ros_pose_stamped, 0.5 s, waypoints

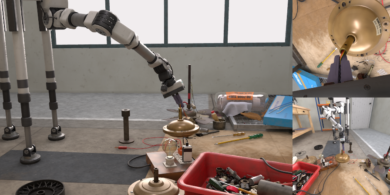R 861 7 249, 45 6 -89, -89 11 -44, 2. Camera 870 -1581 627, -11 97 -21, 99 11 -2
pose: {position: {x: 0.8615, y: 0.0070, z: 0.2487}, orientation: {x: -0.654, y: 0.719, z: -0.135, w: 0.191}}
gripper: {position: 0.0021}

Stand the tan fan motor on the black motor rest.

pose: {position: {x: 0.7592, y: -0.0674, z: 0.2818}, orientation: {x: -0.534, y: 0.813, z: -0.165, w: 0.163}}
gripper: {position: 0.0000}
